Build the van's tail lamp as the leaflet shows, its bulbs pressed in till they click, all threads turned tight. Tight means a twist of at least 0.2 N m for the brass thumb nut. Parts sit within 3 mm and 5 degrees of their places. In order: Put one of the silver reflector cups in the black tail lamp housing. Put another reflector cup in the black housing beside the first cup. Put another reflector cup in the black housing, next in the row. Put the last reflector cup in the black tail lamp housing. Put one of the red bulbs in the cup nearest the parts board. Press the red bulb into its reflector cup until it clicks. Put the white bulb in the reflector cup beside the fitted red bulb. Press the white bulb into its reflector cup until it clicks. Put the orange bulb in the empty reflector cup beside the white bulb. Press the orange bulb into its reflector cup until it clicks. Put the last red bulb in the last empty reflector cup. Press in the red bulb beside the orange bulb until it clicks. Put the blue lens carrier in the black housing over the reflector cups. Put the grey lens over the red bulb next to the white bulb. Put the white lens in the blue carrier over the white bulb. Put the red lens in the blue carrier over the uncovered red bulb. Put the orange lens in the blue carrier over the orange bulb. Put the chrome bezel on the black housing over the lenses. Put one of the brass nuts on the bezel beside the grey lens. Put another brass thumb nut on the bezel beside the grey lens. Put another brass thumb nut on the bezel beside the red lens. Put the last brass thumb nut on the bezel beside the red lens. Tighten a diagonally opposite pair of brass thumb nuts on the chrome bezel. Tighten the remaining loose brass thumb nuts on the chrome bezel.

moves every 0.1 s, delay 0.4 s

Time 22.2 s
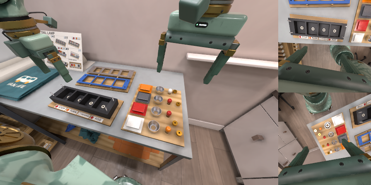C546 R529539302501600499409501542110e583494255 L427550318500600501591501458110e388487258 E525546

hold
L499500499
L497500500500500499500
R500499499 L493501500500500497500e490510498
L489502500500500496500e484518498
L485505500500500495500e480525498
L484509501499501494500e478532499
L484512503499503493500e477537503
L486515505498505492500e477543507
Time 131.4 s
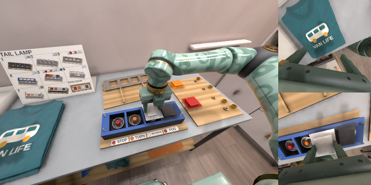C546 R515591309500600501598500521055e588536314 L374567273500600500589500455110e365537206 E486546

R501516499
R500516499
R500510499500500500500
R500507499
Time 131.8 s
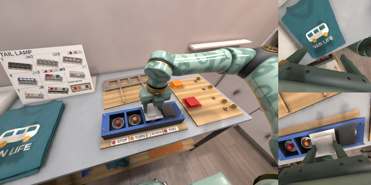C546 R515593309500600500598499521055e588536314 L374567273500600500589500455110e365537206 E486546

R500506500
hold
hold
R501501500500500500510
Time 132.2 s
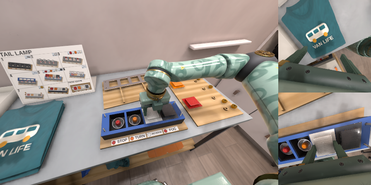C546 R515598309501600500598499521055e588540314 L374567273500600500589500455110e365537206 E486546

R501501500500500500509
hold
hold
R500496499
R502483500
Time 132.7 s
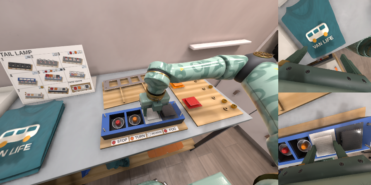C546 R515599309500600500598499521065e588540314 L374567273500600500589500455110e365537206 E486546

R507471503500501500506
R518471507500509500500
R529479512500518500500
R536488515500525500500
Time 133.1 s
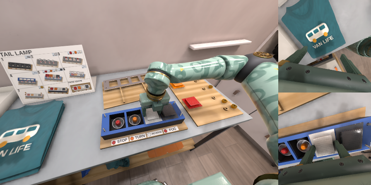C546 R515598309501600500598499521064e588538314 L374567273500600500589500455110e365537206 E486546

R540493516500530500500
R543497518500532499500
R546499520500532499500
R547500520500532500500
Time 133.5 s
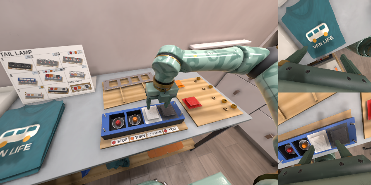C546 R525587313500600500600500503070e599534308 L374567273500600500589500455110e365537206 E486546

R547500519500532500500
R545501519500532499500
R542502518500532499500
R537504516500532499500
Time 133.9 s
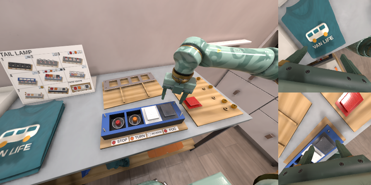C546 R543586322500600500590500456070e614536297 L374567273500600500589500455110e365537206 E486546

R534506515500531499500
R534511514500526499500
R533516514501520500500
R527523511501512500500
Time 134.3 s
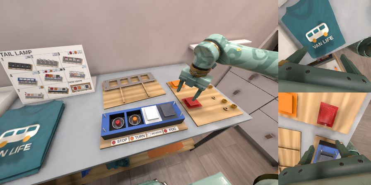C546 R562587330500600500559500419070e623538288 L374567273500600500589500455110e365537206 E486546

R519528507
R509523504
R502514501
R500507499
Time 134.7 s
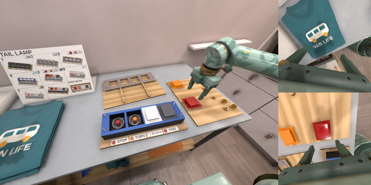C546 R576593336500600500526500403070e626541283 L374567273500600500589500455110e365537206 E486546

R500503499
R500501500
hold
hold
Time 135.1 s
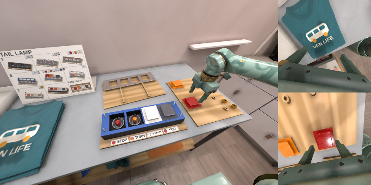C546 R580602338500600500525500403070e627543282 L374567273500600500589500455110e365537206 E486546

hold
R500509499e499499501
R499518499e497500504
R500519500e498503503
R500516500
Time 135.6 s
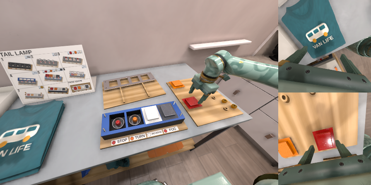C546 R580602338500600500525500403070e627543282 L374567273500600500589500455110e365537206 E486546

R500511499500500500500
R500506499500500500479
hold
hold
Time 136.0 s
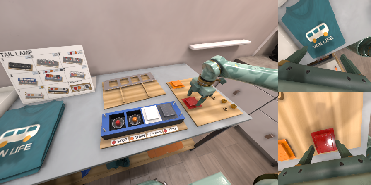C546 R580609338500600500525500403070e626544283 L374567273500600500589500455110e365537206 E486546

R500500500
R500498500
R499484499500500500492
R494467498
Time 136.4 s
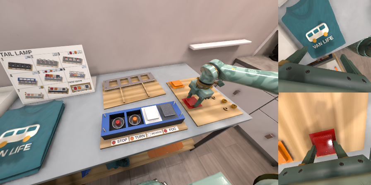C546 R580612338500600500525499403055e626544283 L374567273500600500589500455110e365537206 E486546

R481457493
R467456488500498500500
R458465485500489500500
R454476484499479500500
R449484482499472500500
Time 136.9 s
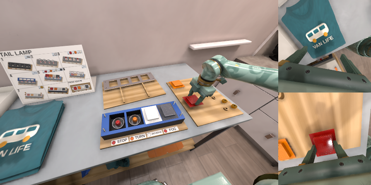C546 R578603337500600500525500403055e626542284 L374567273500600500589500455110e365537206 E486546

R445489481500469500500e473490529
R441492479500470500500
R440494478499471501500
R440498479499473501500
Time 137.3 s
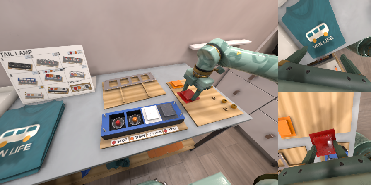C546 R559589331501600500545499411055e619538293 L374567273500600500589500455110e365537206 E486546

R439499479500474501500
R439500478500475501500
R439500478500475501500
R440500479500475501500
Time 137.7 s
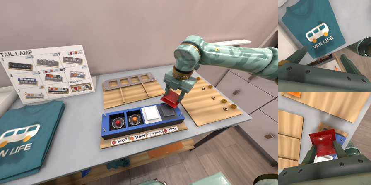C546 R534586322502600500580499440055e602535307 L374567273500600500589500455110e365537206 E486546

R439500479500474501500
R439500479500475501500
R440501479500475501500
R451505482500479501500
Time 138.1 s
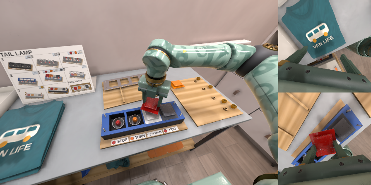C546 R508586312502600500597499474055e576534317 L374567273500600500589500455110e365537206 E486546

R464509487500485501500
R480510493500492501500
R492510498
R498507500
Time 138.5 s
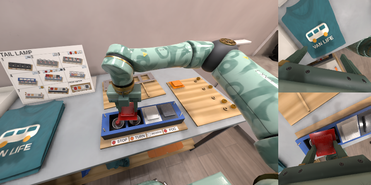C546 R483587303502600501599498512055e551532318 L374567273500600500589500455110e365537206 E486546

R500504500
hold
hold
hold
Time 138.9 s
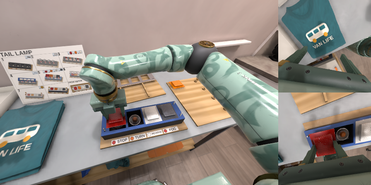C546 R475591300501600501598499522055e545535317 L374567273500600500589500455110e365537206 E486546

hold
R501508499499500500500
R501516498
R500515499
R500510499
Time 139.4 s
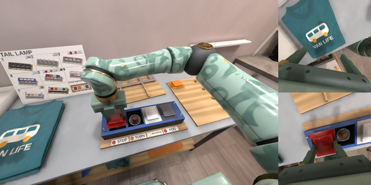C546 R475592300501600501598499522055e545535317 L374567273500600500589500455110e365537206 E486546

R500507499
R500505500
hold
R501501500
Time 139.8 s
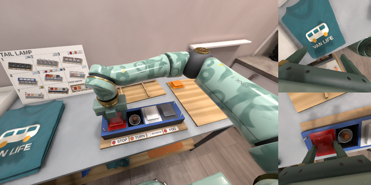C546 R475598300501600500598499521055e545539317 L374567273500600500589500455110e365537206 E486546

R501500499
hold
hold
hold
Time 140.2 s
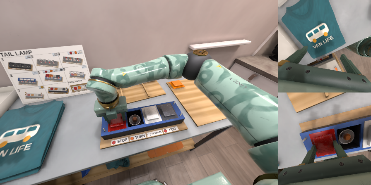C546 R475599300501600500598499522055e545540317 L374567273500600500589500455110e365537206 E486546

R500500500499500500510
R500500500499500500509
hold
R501500499
R501494499
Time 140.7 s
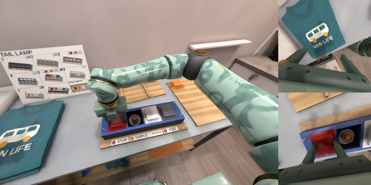C546 R475599300501600500598499522057e546540317 L374567273500600500589500455110e365537206 E486546

R500482499
R500478499
R500483499
R501491500
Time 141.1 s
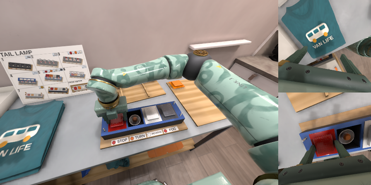C546 R475599300501600499598499522064e546539317 L374567273500600500589500455110e365537206 E486546

R500496500
hold
hold
hold
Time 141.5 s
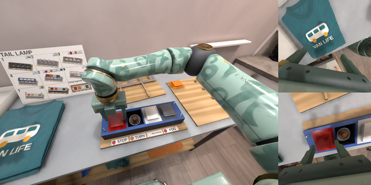C546 R475592300501600499598499522064e546535317 L374567273500600500589500455110e365537206 E486546

R500499500 L500501500
R500498500e500501502 L500505500e499507502
Re500504504 L500510500e499514503
Re499506505 L500514501e499518503
Re499506505 L500516500e498520502
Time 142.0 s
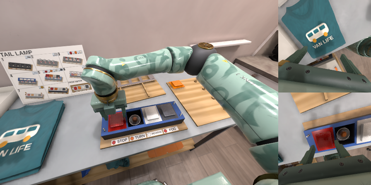C546 R475591300501600499598499522064e546535317 L374568274500600500589500455110e365537206 E486546

Re498507506 L500516499e498521502
Re498508506 L501516499e498520502
R500500500e498508505 L501514500e499517501
Re499506504 L500511499e499513500
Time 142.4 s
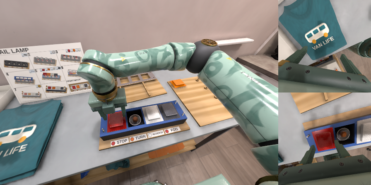C546 R476585297501600499598499522064e546531316 L374568271500600500589500455110e366538204 E486546

R501500499 L500506498e500509500
L501502498e500505500
hold
hold
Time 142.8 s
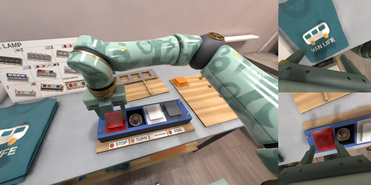C546 R477578294501600499598499522064e546528315 L375567267499600500589501455110e366539201 E486546

hold
hold
R511501508500505500506
R523501518500511500500
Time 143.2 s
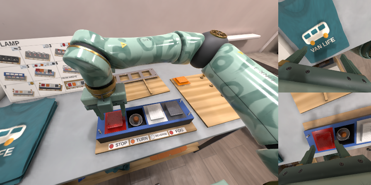C546 R477577293501600499598499522064e546527315 L376566266499600500589501455110e366539200 E486546

R535501529500516500500
R543501537500520500500
R548501540501522500500
R549502540501522499500
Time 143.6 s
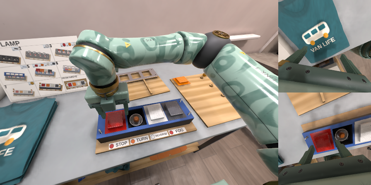C546 R482578297501600499599499514070e552528316 L376567266500600500589500455110e366539201 E486546

R548502540500522499500
R548501541500523499500
R549501541501523499500
R548501540501522499500
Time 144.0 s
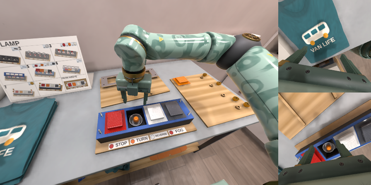C546 R501578314500600499598500482070e574529315 L376567266500600500589500455110e366539200 E486546

R548501541500523500500
R548501541500523500500
R549502541501523499500
R548501540501522499500
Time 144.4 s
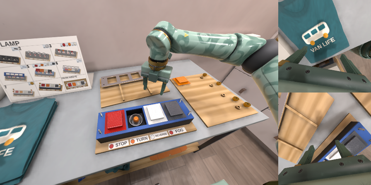C546 R525579334500600499585499447070e591530310 L376567266500600500589500455110e366539200 E486546

R548501541501522499500
R548502541501523499500
R548503541501524499500
R546505539501523499500
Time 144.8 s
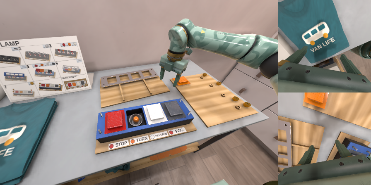C546 R543580350500600499565499424070e600532306 L376567266500600500589500455110e366539200 E486546

R537511531501517500500
R525516522501510500500
R513515512501505499500
R503511504
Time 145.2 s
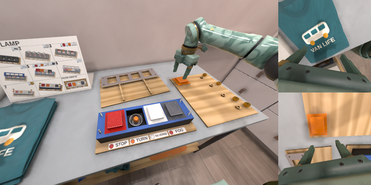C546 R563581367500600499534499406070e601533306 L376567266499600500589500455110e366539200 E486546

R499507501
R499503500
R499501500
hold
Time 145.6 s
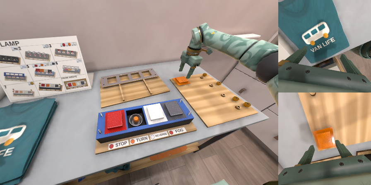C546 R571588373500600499525499403070e599536307 L376567266499600500589500455110e366539200 E486546

hold
hold
R500508499
R500517498
